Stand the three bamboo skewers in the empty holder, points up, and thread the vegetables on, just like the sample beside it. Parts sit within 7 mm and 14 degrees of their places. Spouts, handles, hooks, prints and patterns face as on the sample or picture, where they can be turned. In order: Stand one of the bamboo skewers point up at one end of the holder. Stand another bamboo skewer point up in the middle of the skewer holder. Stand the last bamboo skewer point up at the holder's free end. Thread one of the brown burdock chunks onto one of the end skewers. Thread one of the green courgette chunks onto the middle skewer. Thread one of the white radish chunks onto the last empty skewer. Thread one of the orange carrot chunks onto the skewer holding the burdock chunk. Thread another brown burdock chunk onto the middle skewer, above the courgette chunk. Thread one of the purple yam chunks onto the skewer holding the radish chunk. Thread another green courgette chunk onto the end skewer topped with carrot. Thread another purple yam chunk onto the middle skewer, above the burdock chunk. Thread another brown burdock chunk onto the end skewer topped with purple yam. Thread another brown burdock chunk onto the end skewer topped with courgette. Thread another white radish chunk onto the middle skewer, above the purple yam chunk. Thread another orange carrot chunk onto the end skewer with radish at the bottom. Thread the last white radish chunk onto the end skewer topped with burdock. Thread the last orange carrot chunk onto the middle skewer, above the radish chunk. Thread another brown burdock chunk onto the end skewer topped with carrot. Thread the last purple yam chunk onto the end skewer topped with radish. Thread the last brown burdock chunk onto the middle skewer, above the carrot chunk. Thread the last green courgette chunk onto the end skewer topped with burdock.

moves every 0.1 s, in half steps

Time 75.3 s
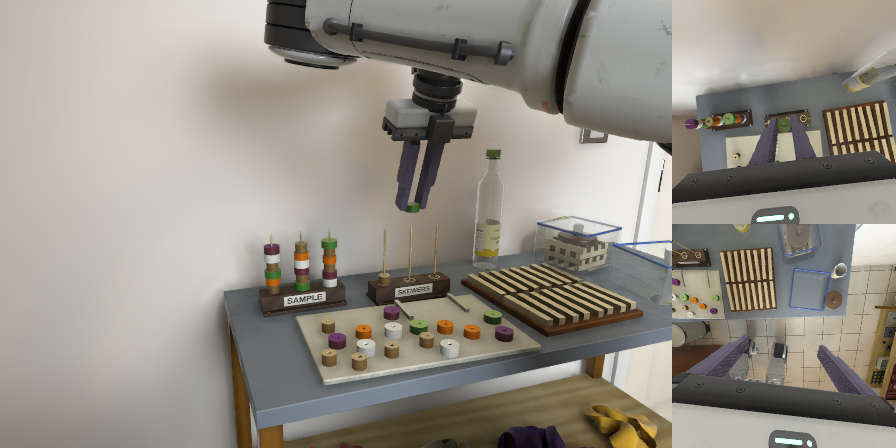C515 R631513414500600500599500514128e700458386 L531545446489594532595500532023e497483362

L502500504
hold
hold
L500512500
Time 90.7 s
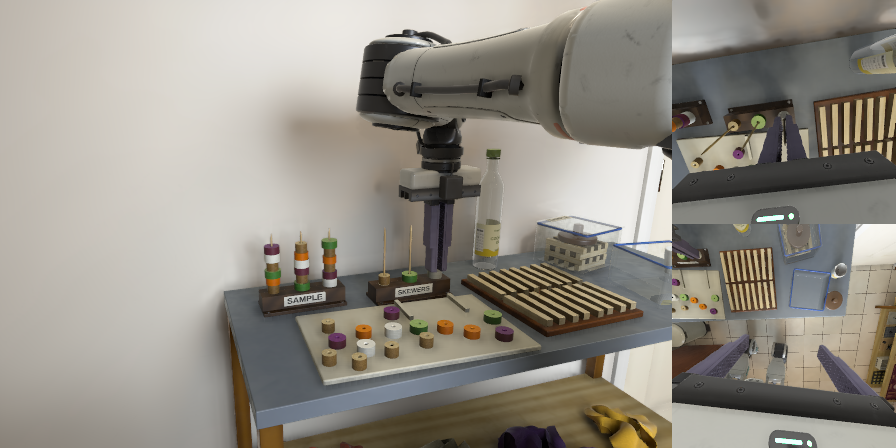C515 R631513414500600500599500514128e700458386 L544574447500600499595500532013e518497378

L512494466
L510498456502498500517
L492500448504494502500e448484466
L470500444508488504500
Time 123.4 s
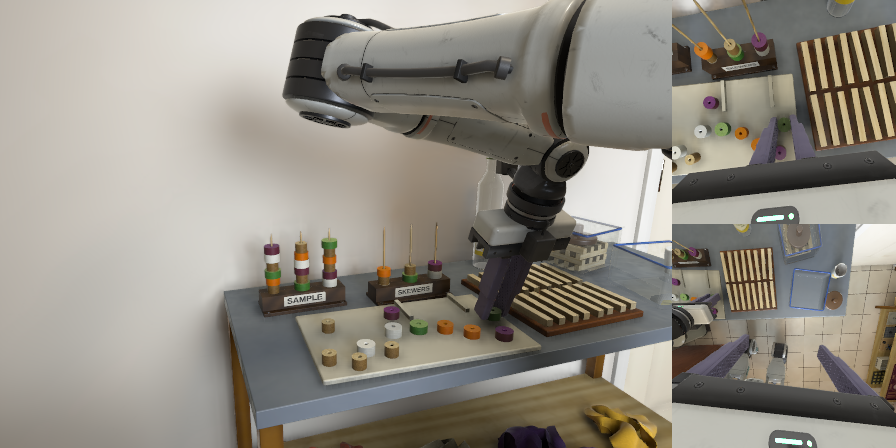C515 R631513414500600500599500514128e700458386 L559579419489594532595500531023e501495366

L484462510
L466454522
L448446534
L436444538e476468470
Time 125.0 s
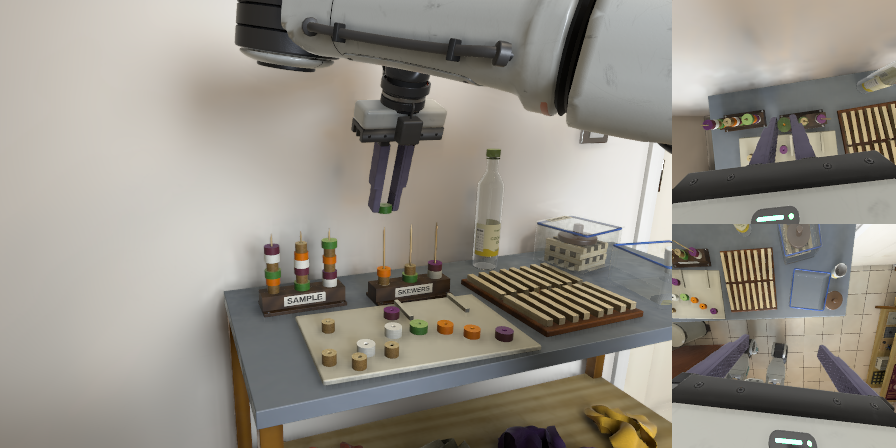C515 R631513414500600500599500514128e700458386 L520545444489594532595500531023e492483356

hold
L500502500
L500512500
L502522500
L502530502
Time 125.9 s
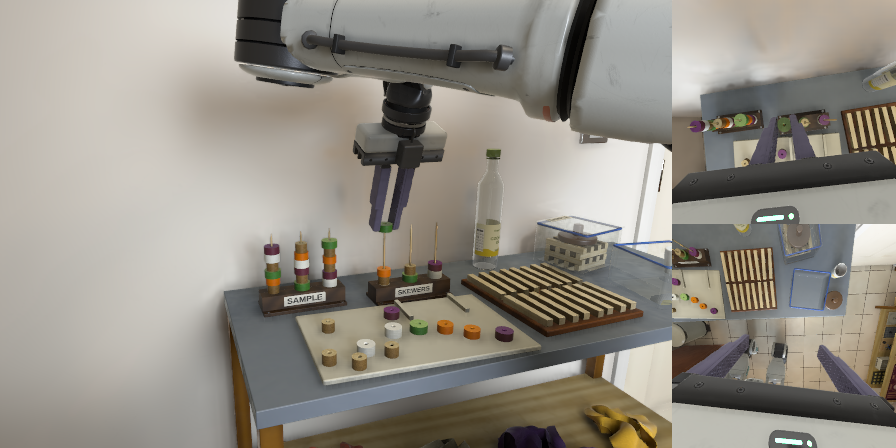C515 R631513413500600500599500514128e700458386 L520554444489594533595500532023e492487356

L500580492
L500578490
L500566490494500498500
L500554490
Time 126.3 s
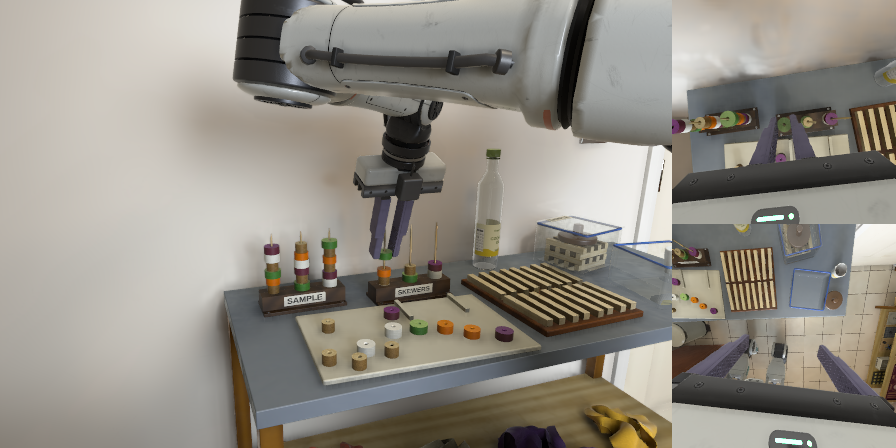C515 R631513413500600500599500514128e700458386 L520566443489594533595500531023e491491356

L498546492
L498534492494500500500
hold
hold
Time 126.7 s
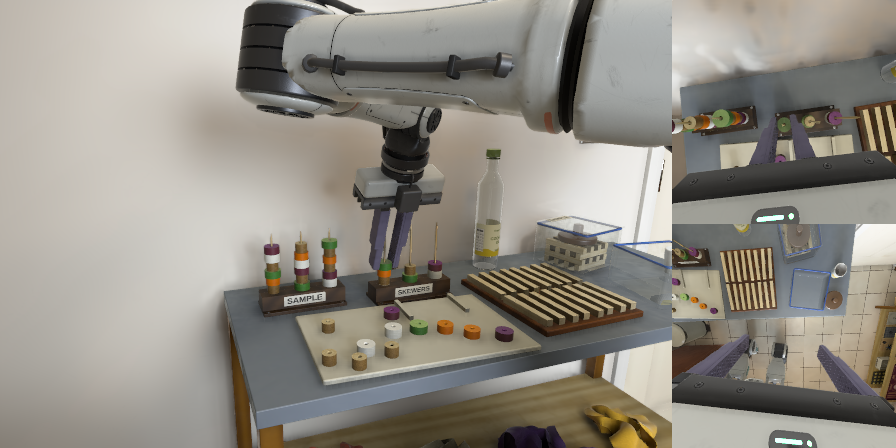C515 R631513413500600500599500514128e700458386 L520570443489594532595500531023e492493357

L500510496498500500500
L500502498500500500513
L500500500
hold
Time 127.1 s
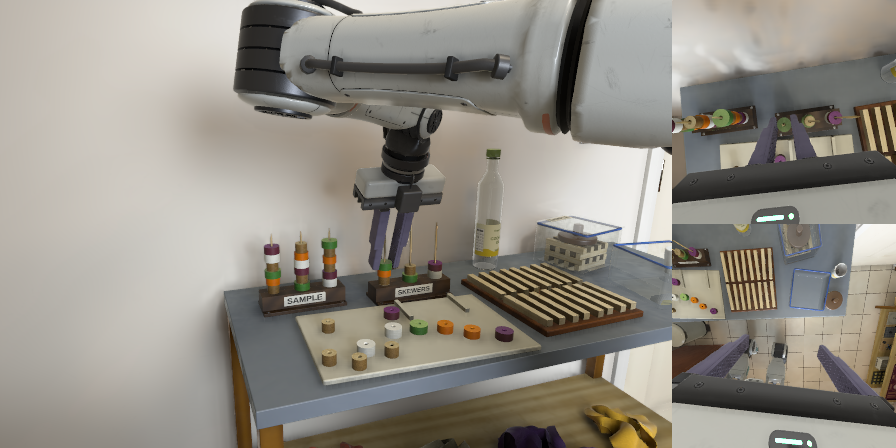C515 R631513414500600500599500514128e700458386 L520570443489594533595500531035e491493356

hold
L500498498
L504498490
L508498478
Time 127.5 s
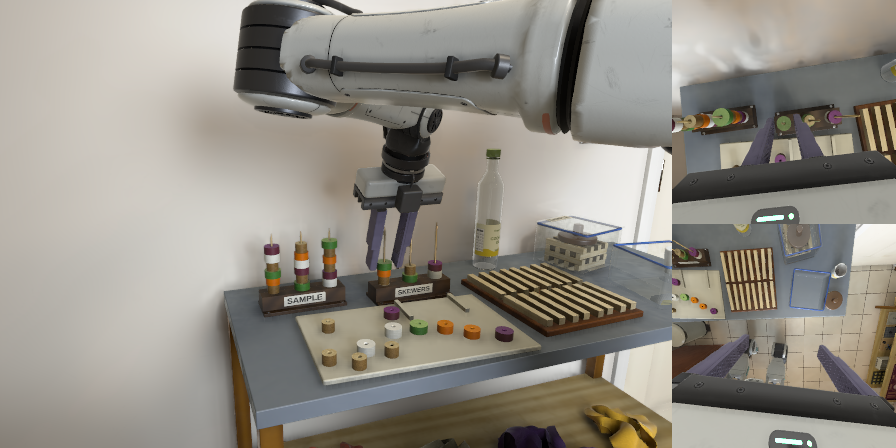C515 R631513414500600500599500514128e700458386 L521569442489594532595500531036e491493356

L518500456e484488476
L532500438500504500500
L550502430500512500500
L566506432500518500500
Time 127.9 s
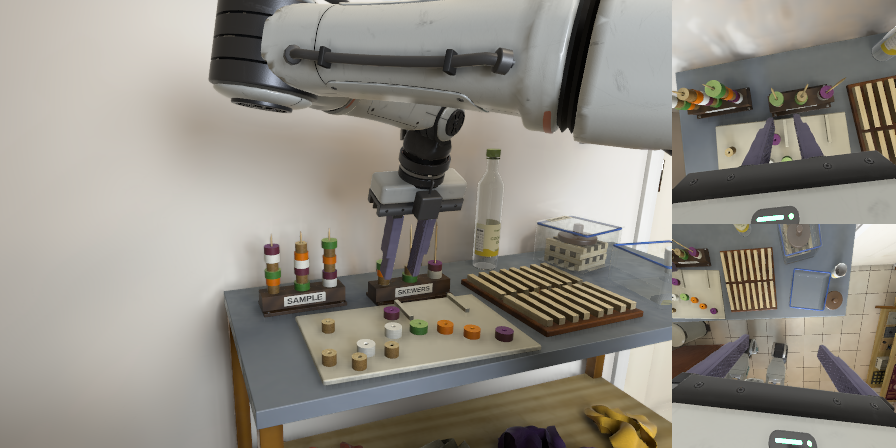C515 R631513413500600500599500514128e700458386 L527569430490594533596500528036e487491350

L578510436498522500500
L582512440498524500500
L582514442498526498500
L580512444498526498500e508500514
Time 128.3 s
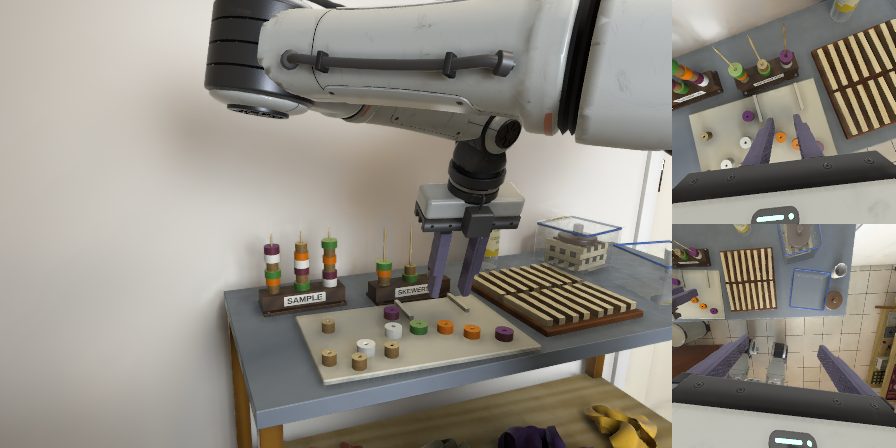C515 R631513414500600500599500514128e700458386 L544572416496594534599500510036e487493350

L576510448500524500500e510498518
L566510454500520500500e512498520
L546508468498514500500
L528504480498510498500
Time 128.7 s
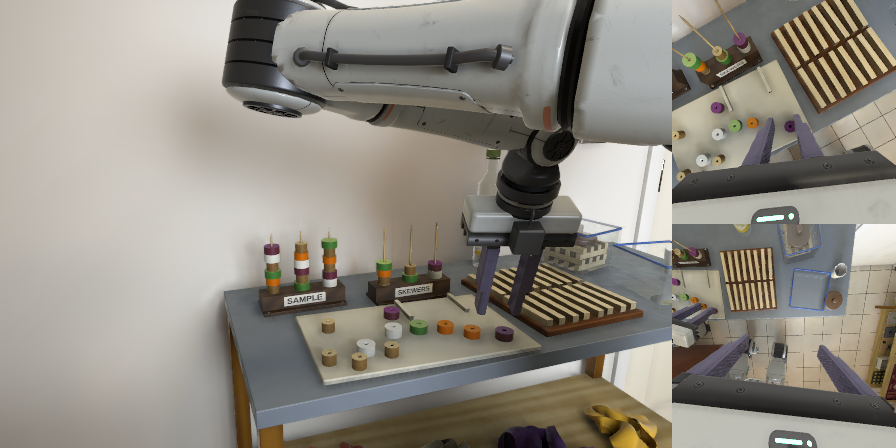C515 R631513414500600500599500514128e700457386 L558574407501594534600501495036e490492355

L512502490
L504500498
L500500500500500500500
hold
L500502500
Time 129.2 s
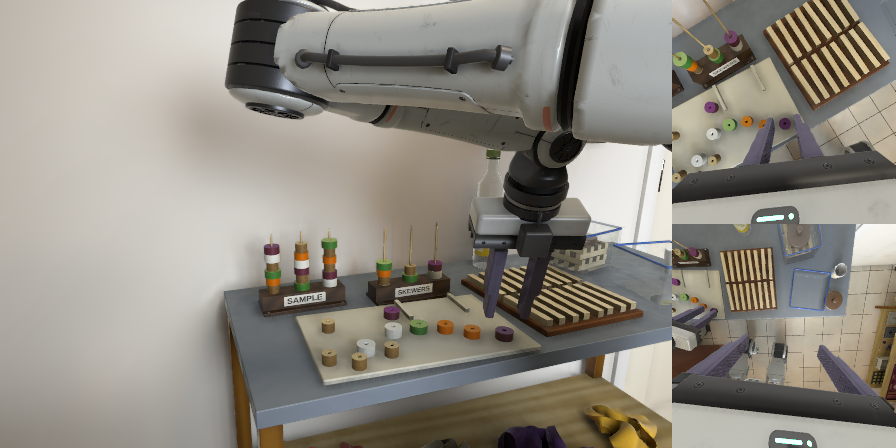C515 R631513414500600500599500514128e700458386 L559574405503594534600500493036e490493355

L500508500
L500518500
L500526500
L500530500
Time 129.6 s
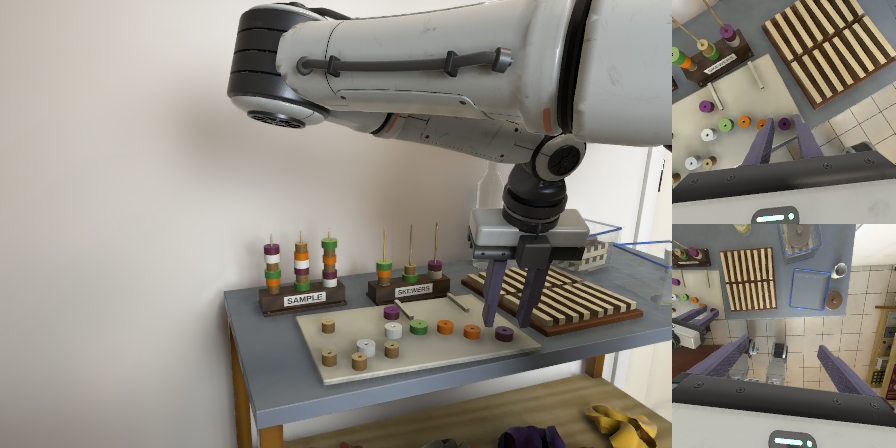C515 R631513414500600500599500514128e700458386 L560578405502594534600500493036e490494355

L500526502
L500518502
L500510500
hold
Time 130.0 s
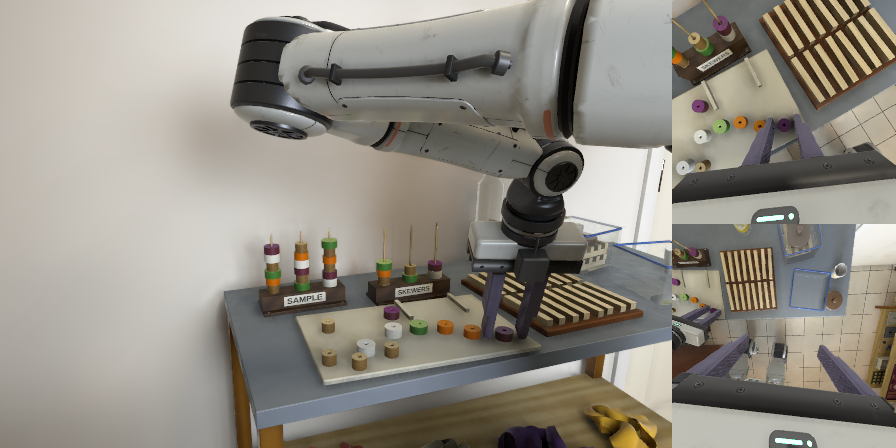C515 R631513414500600500599500514128e700458386 L560582405503594534600500493036e491497356

hold
L500500500502500502482
hold
L500500500500500500500
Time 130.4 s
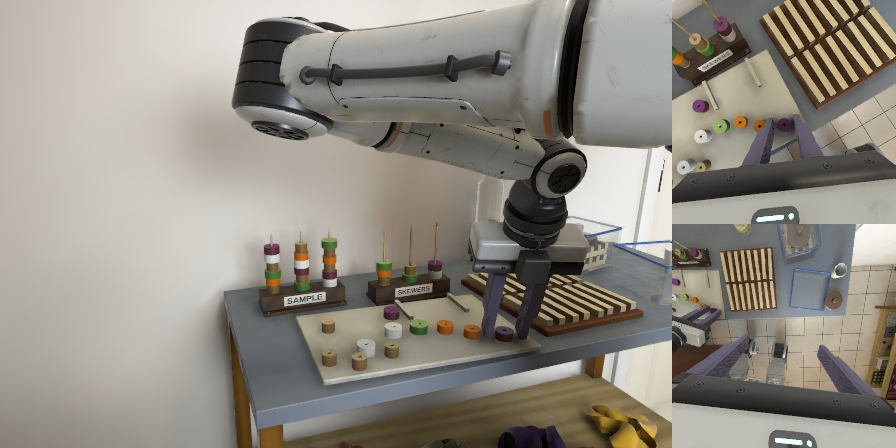C515 R631513414500600500599500514128e700458386 L560582405502594535600501493036e491497356

hold
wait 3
L500500500500500500493
hold
hold
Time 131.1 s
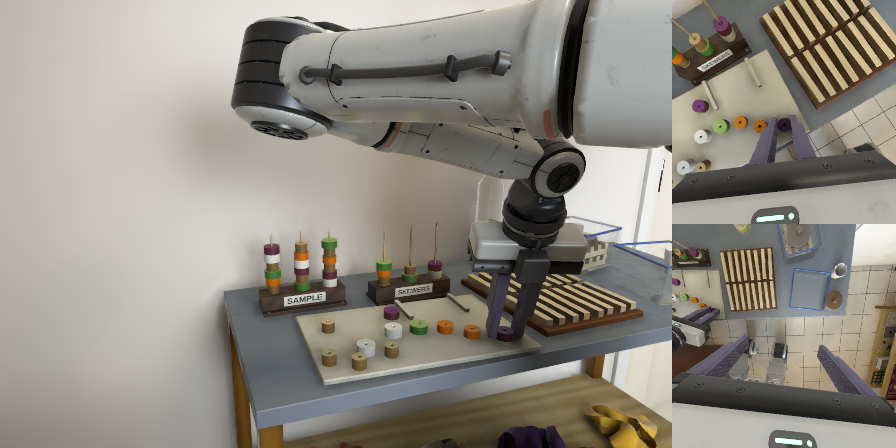C515 R631513414500600500599500514128e700458386 L560582405502594534600500493023e491497356

L500488500500500500490
L498476500
L494468508500498500500
L486462520500494500500
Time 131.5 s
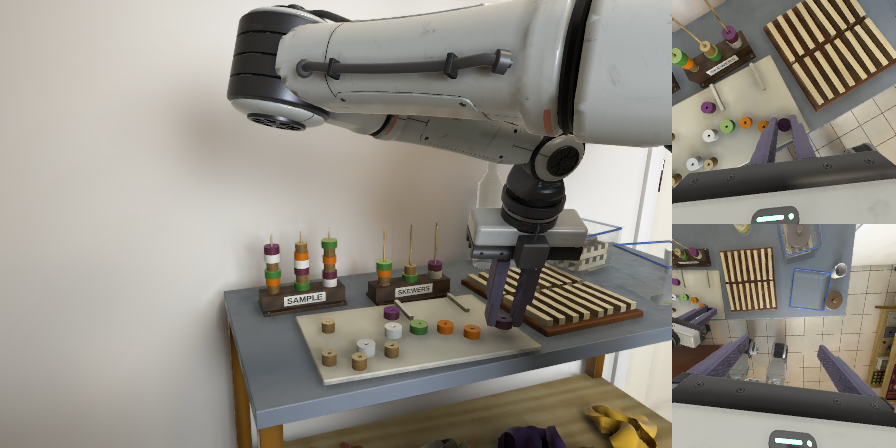C515 R631513413500600500599500514128e700458386 L559576407502594534600500494023e490495355

L472454540500490500500
L462448556500484500500e498470496
L454444566500480500500e502470500
L452444568500480500500e506476504
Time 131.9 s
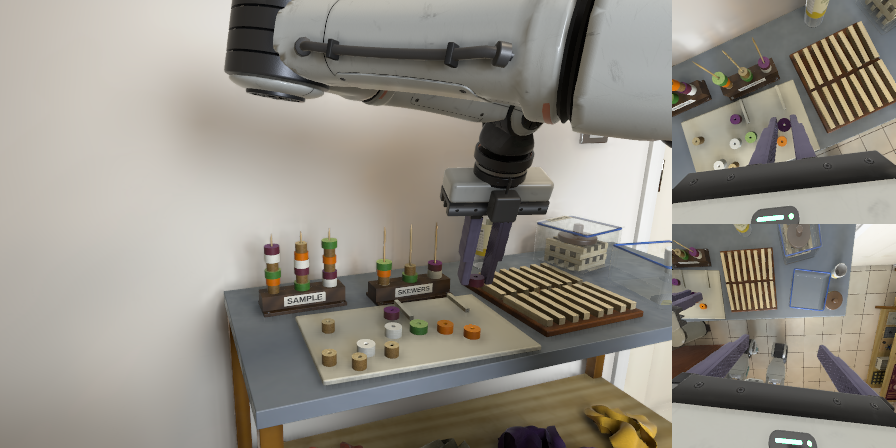C515 R631513413500600500599500514128e700457387 L550565419498594534600500507023e490489354

L450444570500480500500e510478508
L450444572500480500500e514480514
L450444572502478502500e516478516
L452446570502480502500
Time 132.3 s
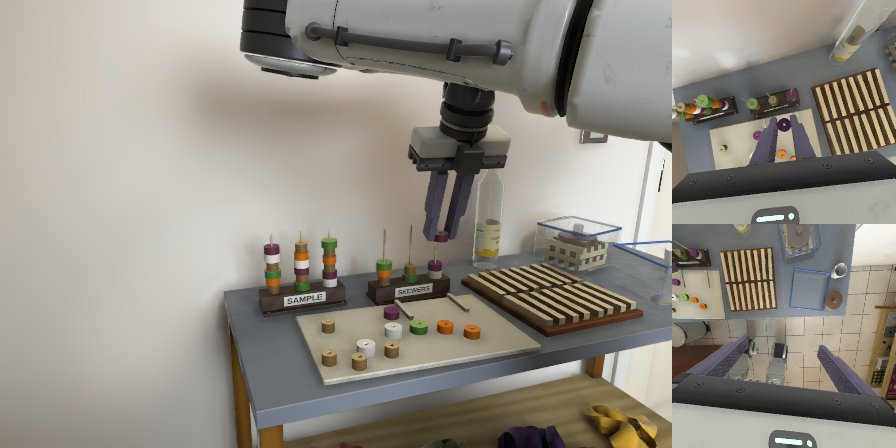C515 R631513414500600500599500514128e700458386 L540553435492594533598500522023e493485357

L454452566502482502500
L460460558502486500500
L470476542502490500500
L480490526
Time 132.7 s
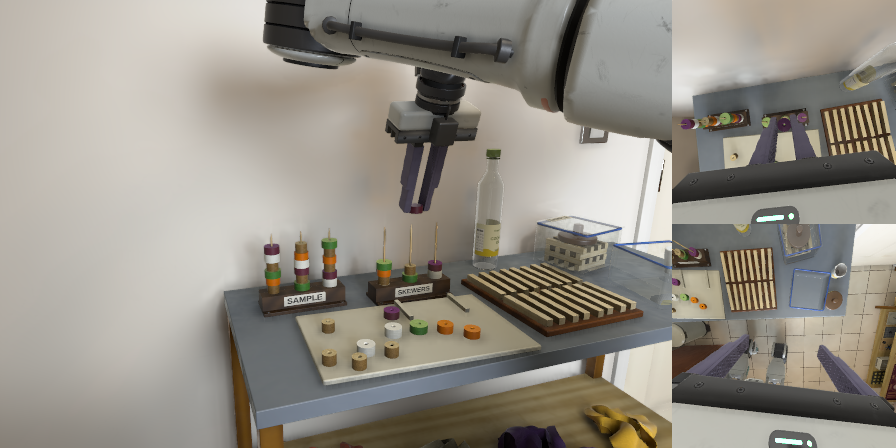C515 R631513414500600500599500514128e700458386 L532545446490594533595500531023e497482361

L490498514
hold
hold
hold
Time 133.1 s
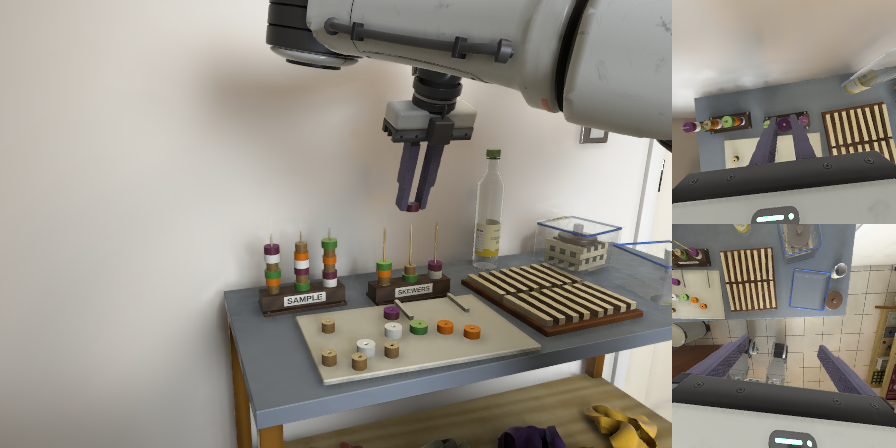C515 R631513414500600500599500514128e700458386 L531545447489594533595500531023e497483362

L500512500
L502526500
L502534500
L502536500
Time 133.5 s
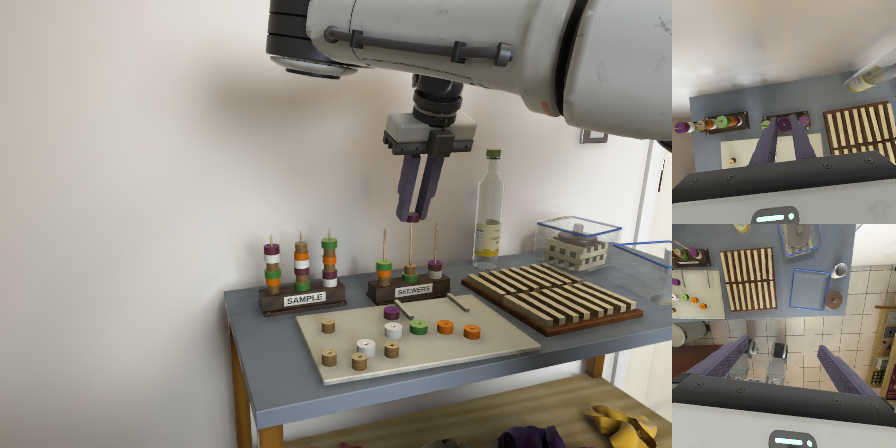C515 R631513414500600500599500514128e700458386 L532551447489594533595500531023e497485362

L500536500e500508502
L500538500
L498552496
L498566494
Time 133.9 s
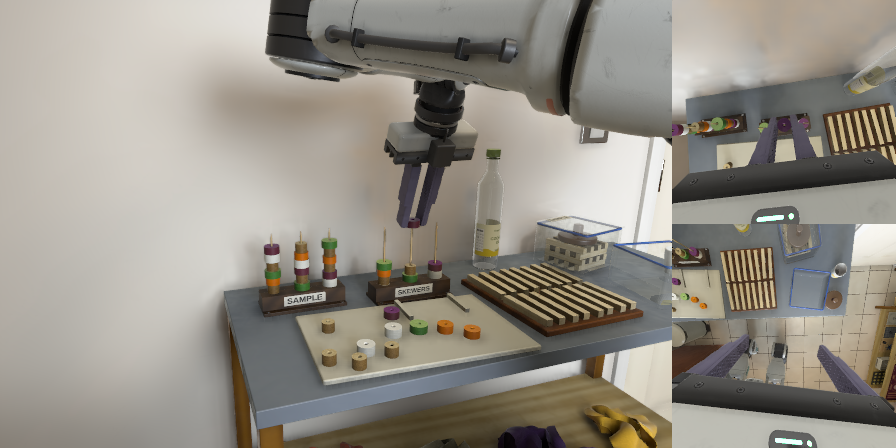C515 R631513413500600500599500514128e700457386 L532553448489593536595499531024e497485362

L496578490
L496576492492500500488
L496584488
L496588488488498498500
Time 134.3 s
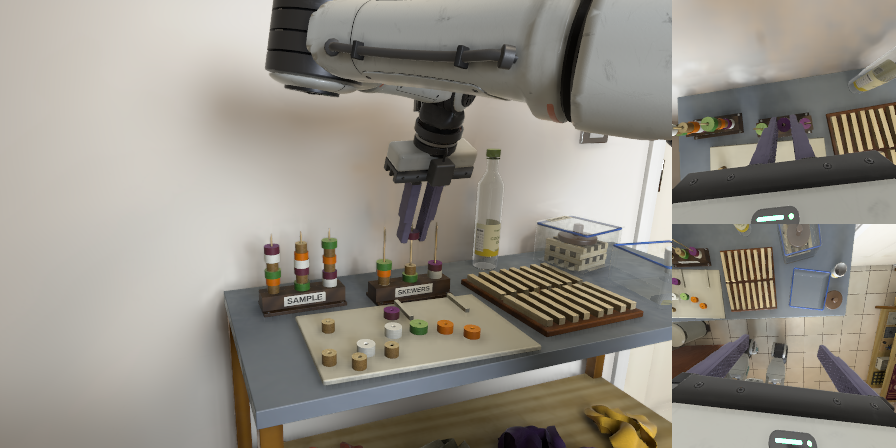C515 R631513413500600500599500514128e700458387 L532560448489592537595499531022e497489362

L494588486486498498500
L494586484486500500500
L494582484486500500500
L494576484e508522510
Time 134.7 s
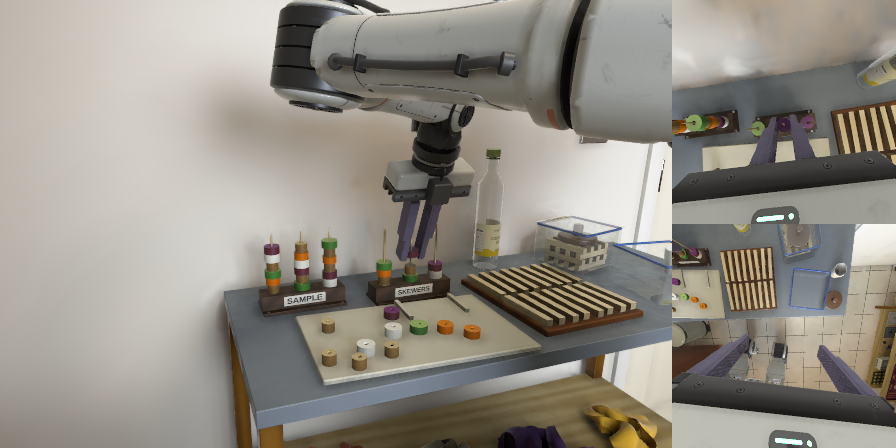C515 R631513413500600500599500514128e700458386 L532568447489594533595500532022e498492364

L494564486e508514510
L494552486490500500500
hold
hold
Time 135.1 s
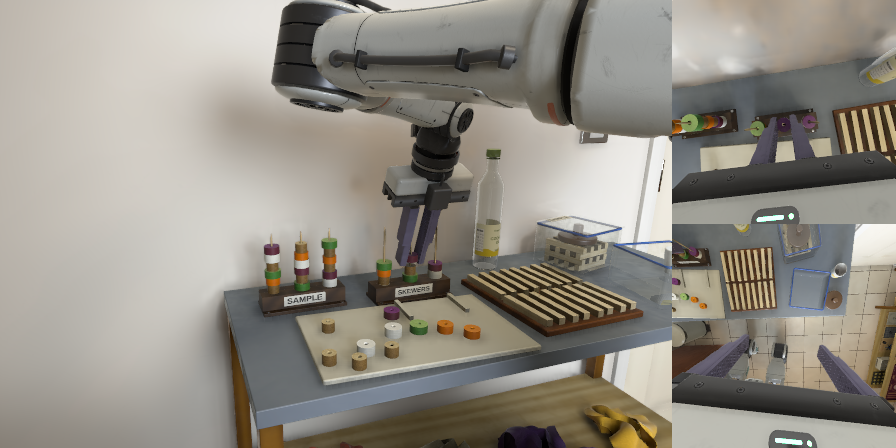C515 R631513413500600500599500514128e700457387 L532569447489594533595500531022e498492364

L498524494494500500500
L500504498498500500512
L500500500500500500500
hold
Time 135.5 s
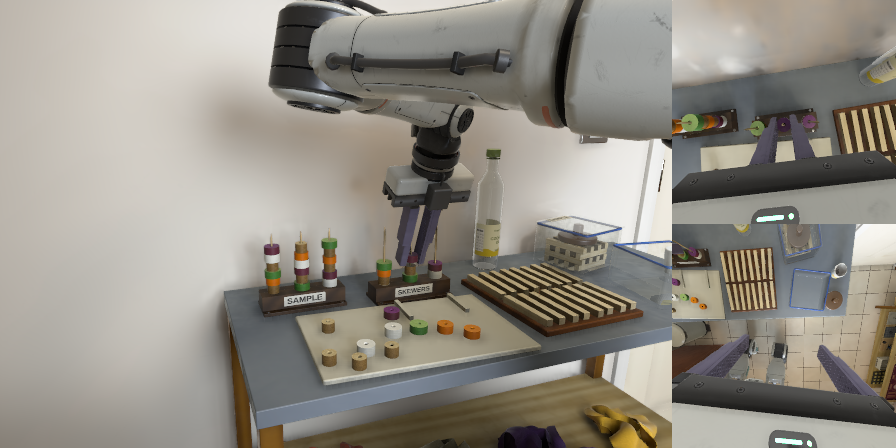C515 R631513414500600500599500514128e700457387 L532569447489594533595500531022e498492364

hold
hold
hold
L500498500
L500494500
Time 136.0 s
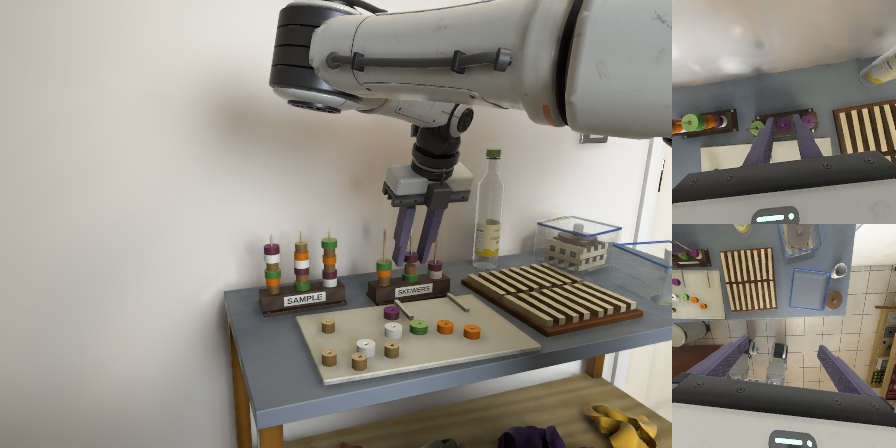C515 R631513414500600500599500514128e700457387 L532569447489594533595500531034e498492364

L500490500496500498500
L500490498490498496500
L500490498482498494500
L502490498476500492500
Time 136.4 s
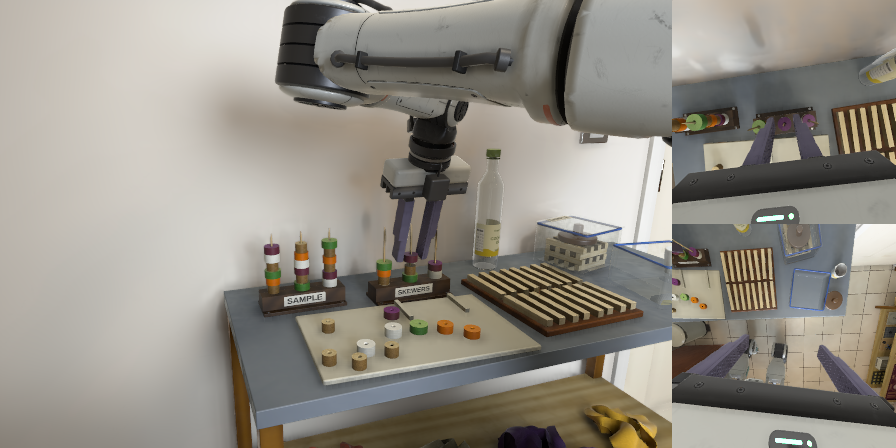C515 R631513413500600500599500514128e700457387 L532567447491596526595500532034e500491365

L500490496472500490500
L502490494470500490500
L502490494474500490500
L502492496482500494500
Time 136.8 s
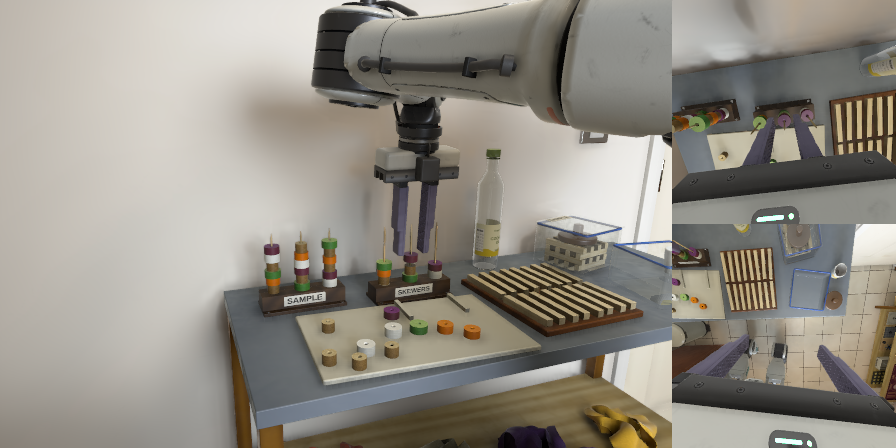C515 R631513414500600500599500514128e700457387 L532565446499600505595500532034e507492372

L500496498490500496500
hold
L500500500498500500500
hold
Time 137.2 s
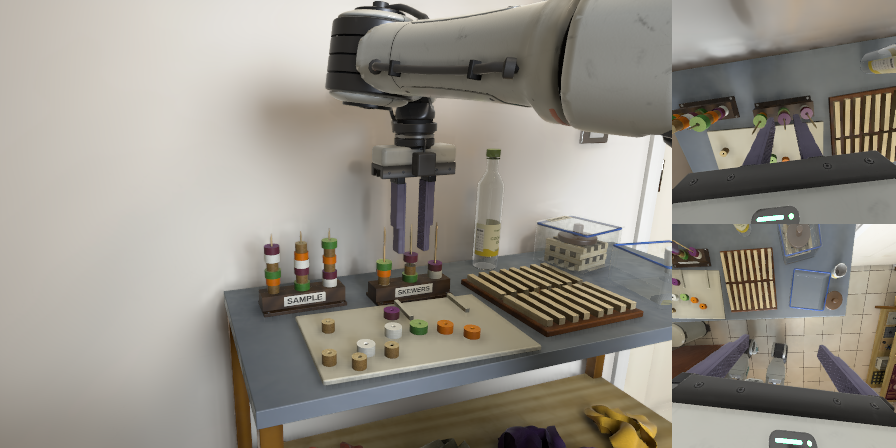C515 R631513413500600500599500514128e700457387 L532564445500600500595500532034e510492374

L500500500500500500475
hold
hold
hold
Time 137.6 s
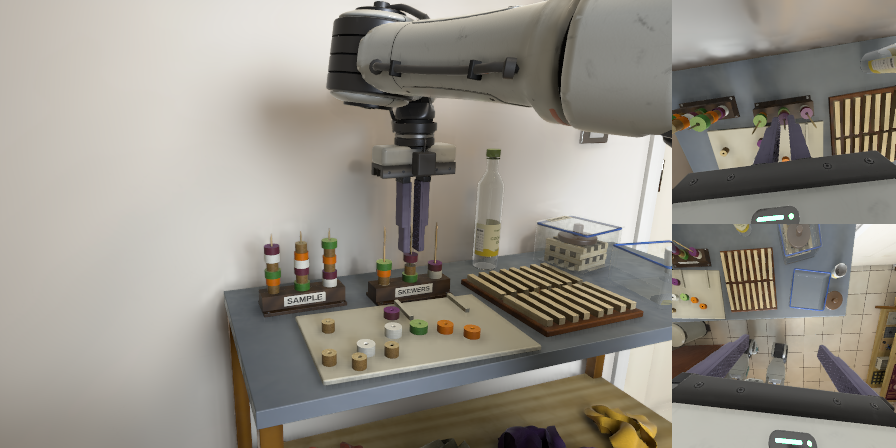C515 R631513414500600500599500514128e700457387 L532564445501600500595500532008e510492374

hold
hold
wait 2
L500512500
L500522498
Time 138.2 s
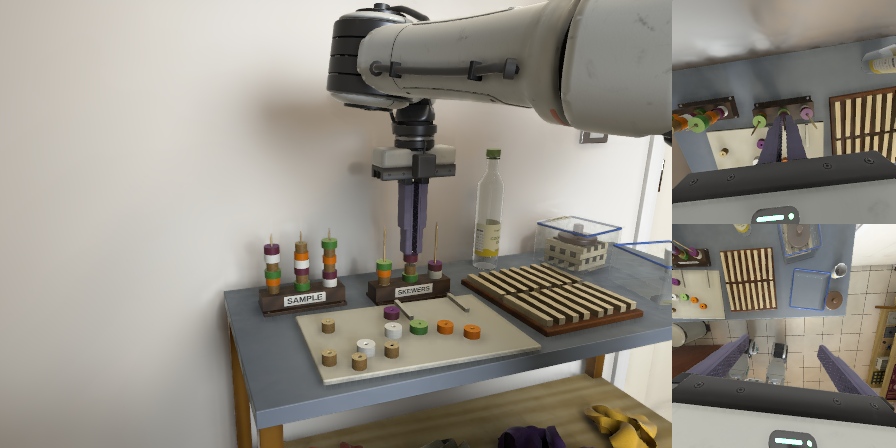C515 R631513413500600500599500514128e700457387 L532566445500600500595500532008e510492374

L498532498498500502500
L498540498
L498552496
L498562494496500500500
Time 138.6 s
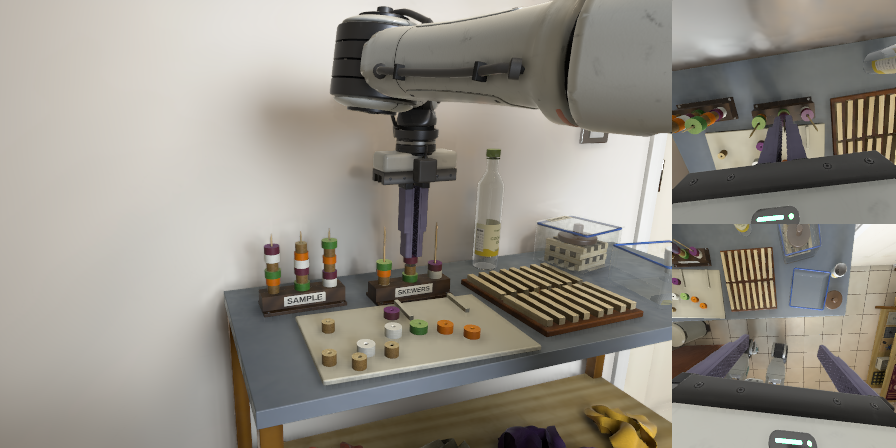C515 R631513413500600500599500514128e700457387 L532567445500600501595500532008e511494374

L498558494
hold
hold
hold
Re500500498 L498522498498500500508e500500500
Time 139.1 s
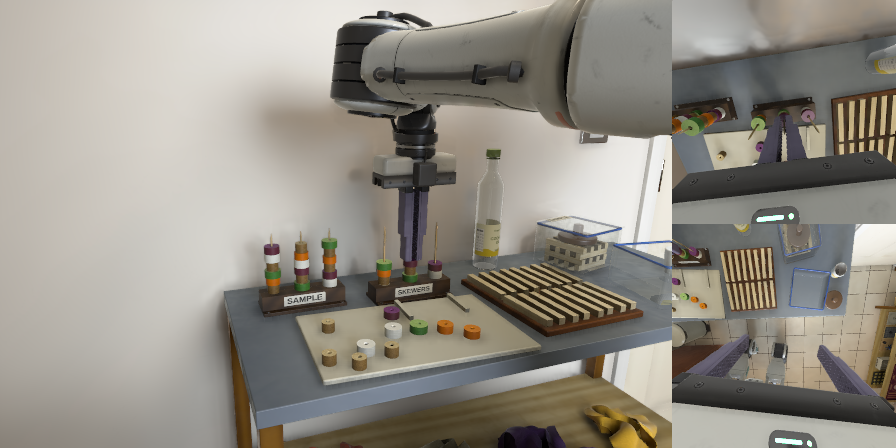C515 R631513413500600500599500514128e700457387 L532568445500600501595500532008e511494374

L500500496e496488496
L504496488500500500500
L510494474
L510494462
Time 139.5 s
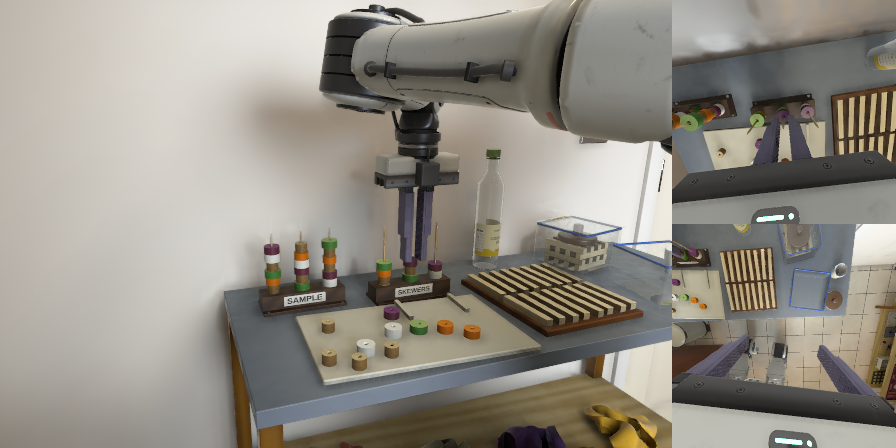C515 R631513414500600500599500514128e700457386 L533567443499600501595500532016e508492372

L506498452502500500513
L480504446508500502500
L450510444512500504500
L426514442516500506500
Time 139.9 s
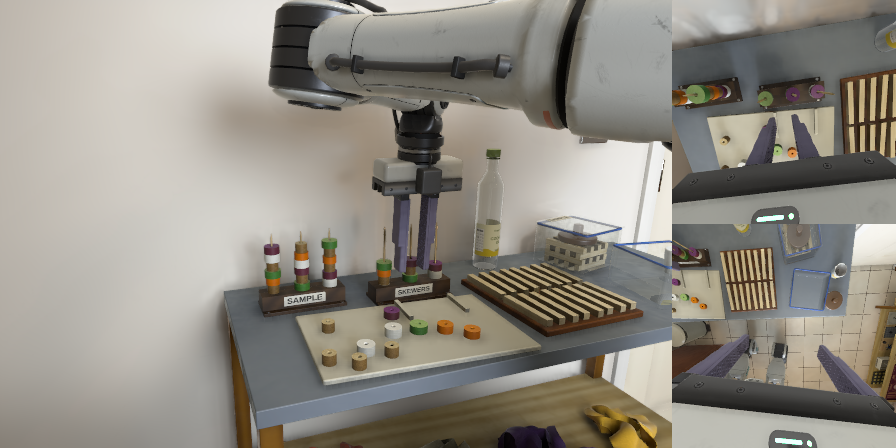C515 R631513414500600500599500514128e700457386 L529568432497600507595500532029e495492361

L416516442520500506500e428498400
L412518442522500506500
L414518442520500506500
L418516446518500508500
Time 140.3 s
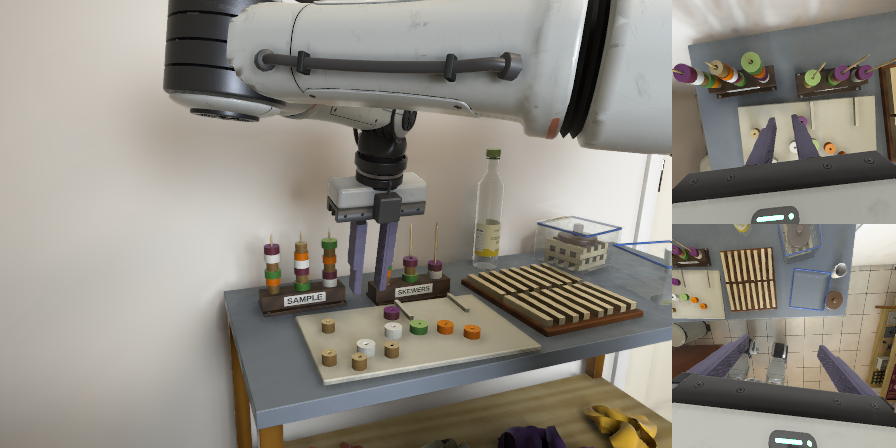C515 R631513413500600500599500514128e700458386 L510571419493597523595499532029e481493338

L426514452516500506500
L448512464512500504500
L468508478508500504500
L486504492
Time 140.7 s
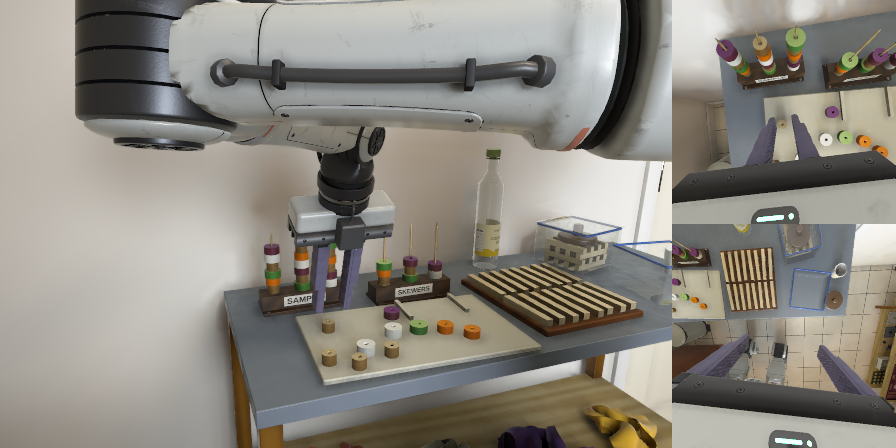C515 R631513413500600500599500514128e700458386 L498574411489594532595500532029e476496322

hold
L498500500
hold
hold
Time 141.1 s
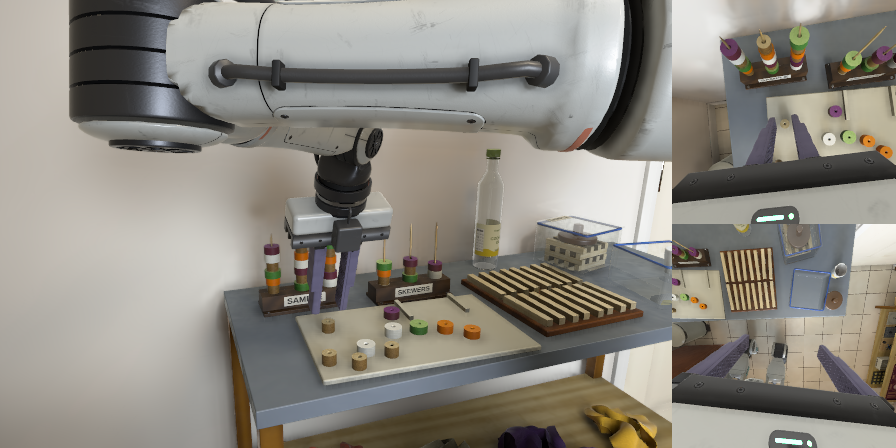C515 R631513414500600500599500514128e700458386 L497574411489594532595500532029e476496321

L500508500
L500516500
L498526500
L500530502
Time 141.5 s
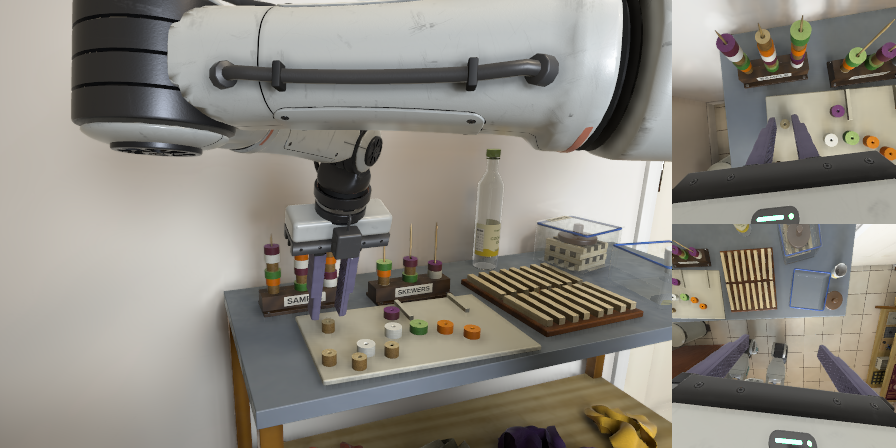C515 R631513414500600500599500514128e700458386 L497577411489594532595500532029e476497322

L500528500
L500518500
L500508500
hold
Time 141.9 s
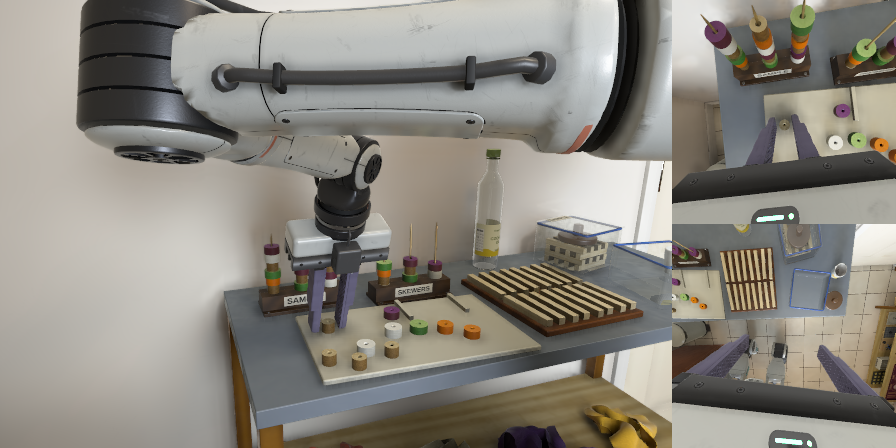C515 R631513414500600500599500514128e700458386 L497581411489594532595500532029e476498323

hold
L500500498500502500485
hold
L500500500
hold
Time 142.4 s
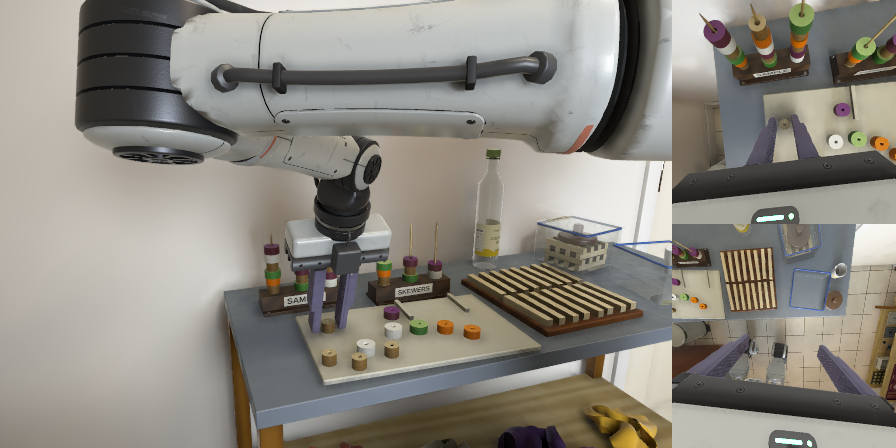C515 R631513414500600500599500514128e700458386 L497581411489594532595500531019e476498322

hold
hold
L500500500500500500495
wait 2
L500490500
L500478502
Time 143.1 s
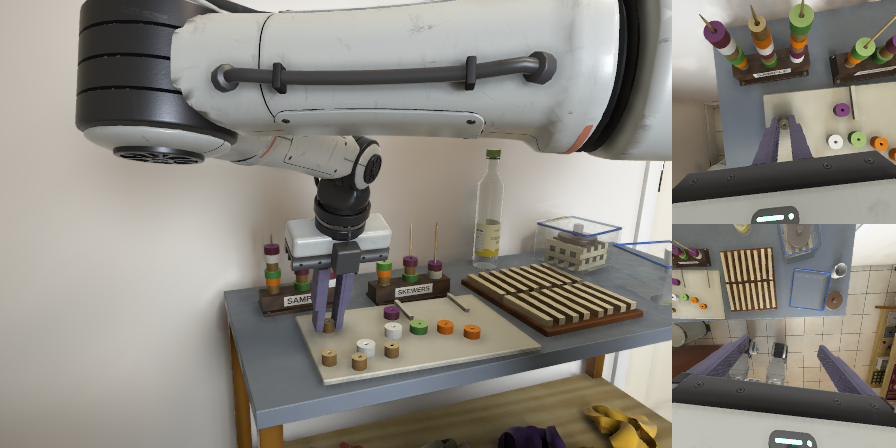C515 R631513414500600500599500514128e700458386 L497581411489594532595500531017e476497322

L508468506
L518464516
L538458532e508484538
L554454544e514476558
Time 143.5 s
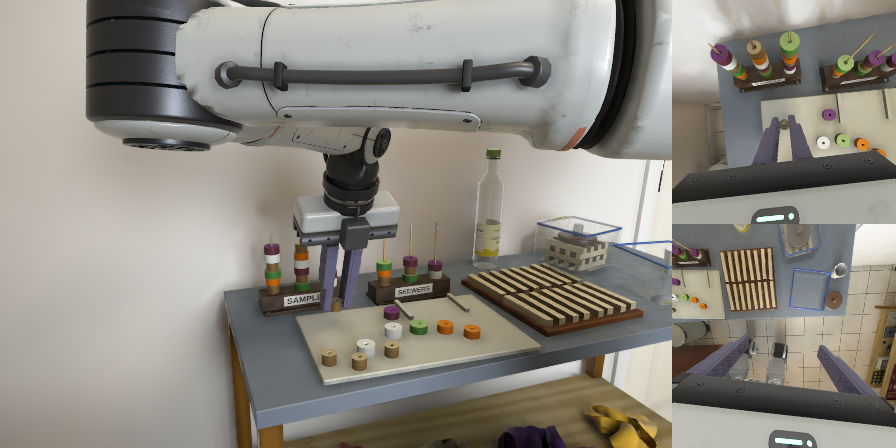C515 R631513413500600500599500514128e700458386 L501573415489594532595500531017e477495326

L564452554500498500500
L566454558
L568452558
L570452558
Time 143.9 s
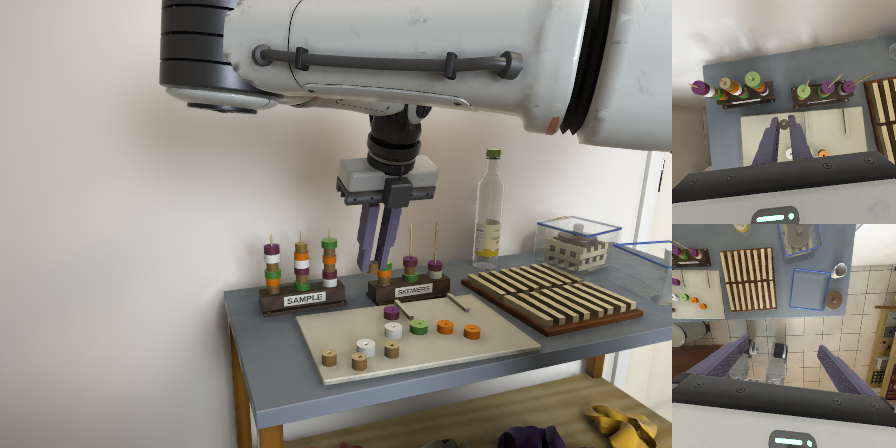C515 R631513414500600500599500514128e700457386 L516562427489594532595500532017e483491342

L570452558
L570452558e546472568
L570452560e552470566
L566456558
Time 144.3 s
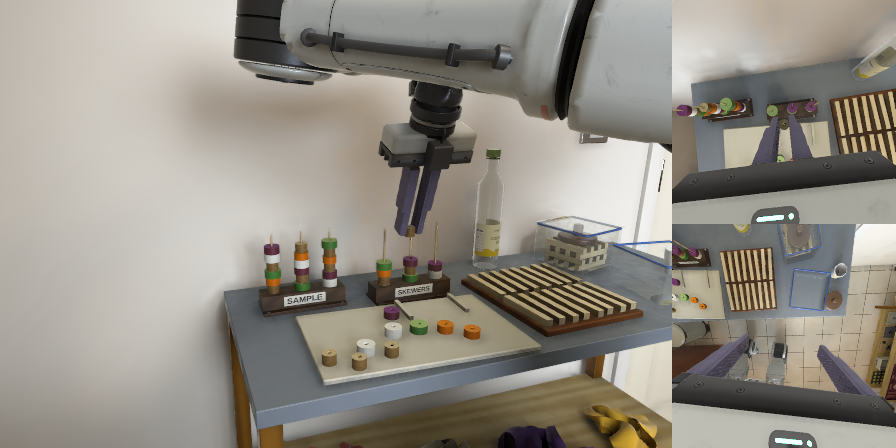C515 R631513414500600500599500514128e700457386 L531552439489594532595500532017e493485358

L560462554
L550472548502500500500
L534486536
L518498524
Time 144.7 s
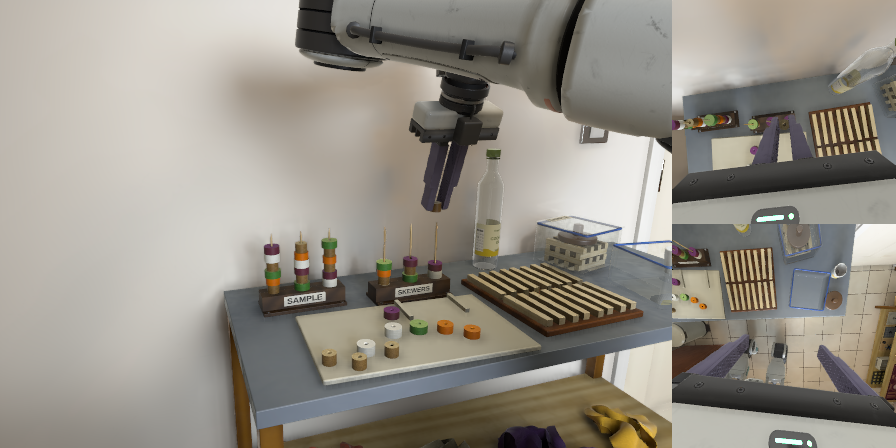C515 R631513414500600500599500514128e700457386 L542546449489594532595500532017e504483368

L506502512
hold
hold
L500510498
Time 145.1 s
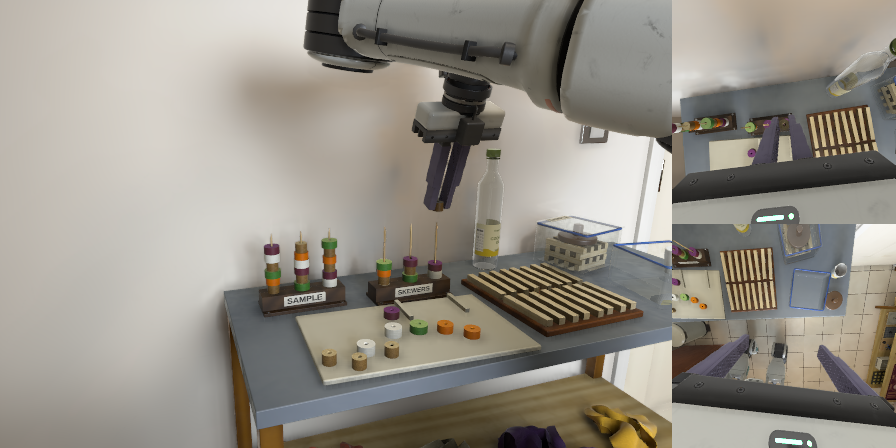C515 R631513414500600500599500514128e700458386 L543546451489594533595500532017e505483369

L500522498
L498530500
L498534500
L500544500e500510502
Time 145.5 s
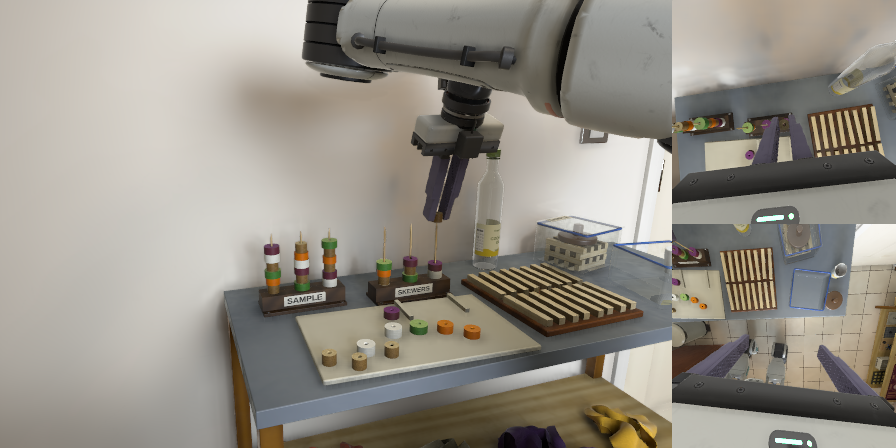C515 R631513414500600500599500514128e700458386 L543552451489594533595500532017e505486369

L500554500e500514502
L500574494
L498586494494500500506
L498580492
